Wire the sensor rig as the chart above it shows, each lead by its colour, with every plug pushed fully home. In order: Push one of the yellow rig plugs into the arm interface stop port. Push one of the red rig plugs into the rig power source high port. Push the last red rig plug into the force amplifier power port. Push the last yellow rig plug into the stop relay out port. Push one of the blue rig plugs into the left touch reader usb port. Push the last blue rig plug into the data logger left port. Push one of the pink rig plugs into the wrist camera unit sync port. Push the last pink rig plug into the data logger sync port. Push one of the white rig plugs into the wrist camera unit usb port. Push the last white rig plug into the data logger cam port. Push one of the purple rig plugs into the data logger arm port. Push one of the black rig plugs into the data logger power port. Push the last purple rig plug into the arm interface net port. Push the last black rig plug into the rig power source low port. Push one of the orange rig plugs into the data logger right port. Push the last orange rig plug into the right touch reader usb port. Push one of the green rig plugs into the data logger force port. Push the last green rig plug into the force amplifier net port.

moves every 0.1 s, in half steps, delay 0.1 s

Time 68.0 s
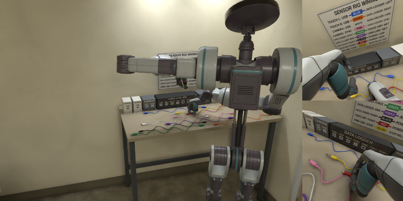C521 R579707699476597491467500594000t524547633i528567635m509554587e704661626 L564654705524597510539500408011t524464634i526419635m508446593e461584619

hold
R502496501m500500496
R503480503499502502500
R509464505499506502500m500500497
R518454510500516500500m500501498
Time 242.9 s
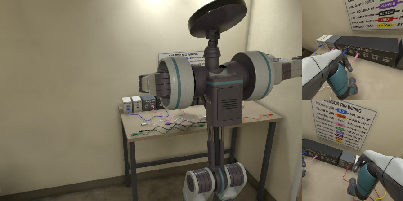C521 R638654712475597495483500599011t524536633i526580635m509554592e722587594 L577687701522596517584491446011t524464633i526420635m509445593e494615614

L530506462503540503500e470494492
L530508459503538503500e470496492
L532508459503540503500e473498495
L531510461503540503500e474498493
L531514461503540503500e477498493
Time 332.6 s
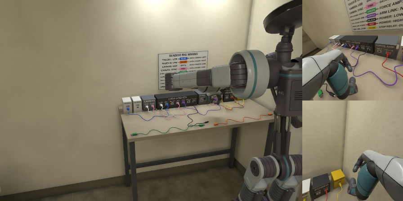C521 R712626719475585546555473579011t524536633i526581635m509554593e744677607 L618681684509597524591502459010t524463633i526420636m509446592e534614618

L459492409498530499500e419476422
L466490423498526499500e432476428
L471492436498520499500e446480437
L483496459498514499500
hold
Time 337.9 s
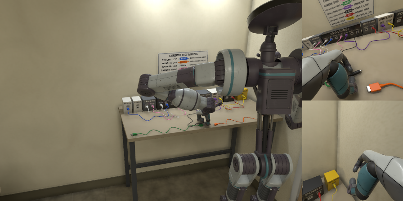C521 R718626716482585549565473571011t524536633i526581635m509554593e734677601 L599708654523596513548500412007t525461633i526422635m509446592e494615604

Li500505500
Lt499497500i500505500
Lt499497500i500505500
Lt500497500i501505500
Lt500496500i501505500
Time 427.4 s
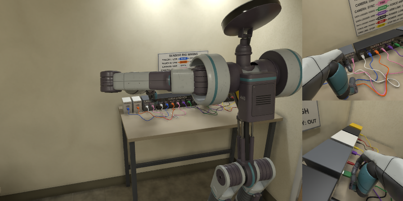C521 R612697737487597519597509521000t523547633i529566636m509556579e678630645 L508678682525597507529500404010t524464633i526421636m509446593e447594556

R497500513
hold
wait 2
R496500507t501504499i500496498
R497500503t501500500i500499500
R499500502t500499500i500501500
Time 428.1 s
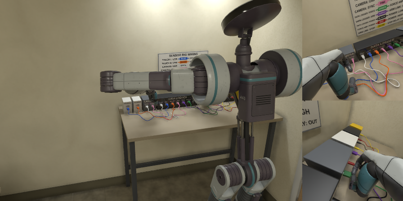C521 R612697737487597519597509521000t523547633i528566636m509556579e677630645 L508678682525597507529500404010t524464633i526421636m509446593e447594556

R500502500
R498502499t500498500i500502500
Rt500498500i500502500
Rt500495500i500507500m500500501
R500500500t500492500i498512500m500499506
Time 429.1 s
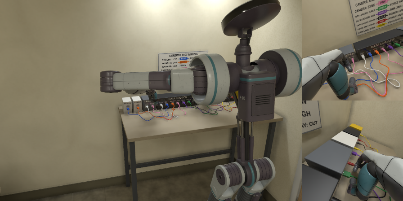C521 R612695737487597519597509521011t524536633i526581635m509555588e678630645 L508679682525597507529500404010t524464633i526421636m509446593e447594556

R510444461t501500500e543480500
R515444439e556488493
R517446422e560494488
R518450415e560498486
R517450419e554496486
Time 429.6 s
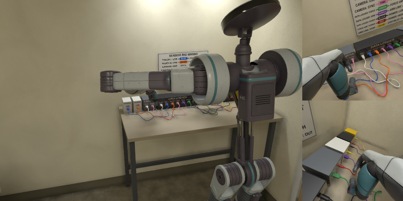C521 R615681725487597520597508522010t524536633i526580635m508554592e689626644 L508679682525597507529499404010t524464633i526421636m509446593e447594556

R516454429e546480492
R514462438e543458502
R512468452e536448507
R509478462e526456507
R505488478e513474503
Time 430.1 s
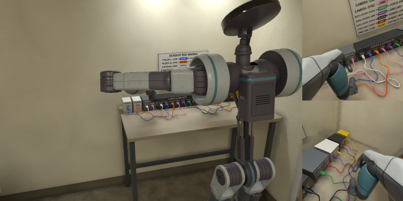C521 R619670708487597520597508522010t524536633i526580635m508554592e702619643 L508679682525597507529500404010t524464633i526421636m509446593e447594556

Re503488503
hold
hold
hold
hold
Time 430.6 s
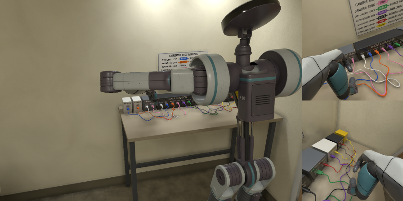C521 R620668705487597519597508522010t524536633i526580635m508554592e704616644 L508679682525597507529499404010t524464633i526421636m509446593e447594556

hold
hold
hold
hold
hold
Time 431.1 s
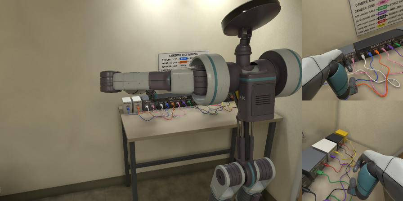C521 R620668705487597519597508522010t524536633i526580635m508554592e704616644 L508679682525597507529500404010t524464633i526421636m509446593e447594556

hold
hold
hold
hold
hold
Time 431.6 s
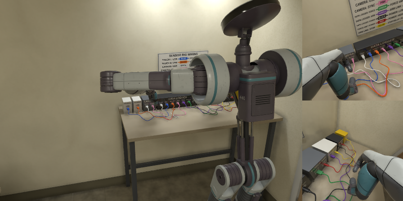C521 R620668705487597519597508522010t524536633i526580635m508554592e704616644 L508679682525597507529500404010t524464633i526421636m509446593e447594556

done
